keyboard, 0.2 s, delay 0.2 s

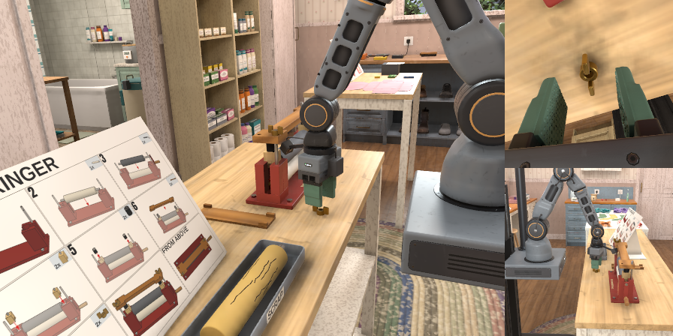R 129 375 840, 0 100 -1, 63 0 78, 46. Base. Camera 420, -2 34 94, 100 6 0

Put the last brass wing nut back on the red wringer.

> f4
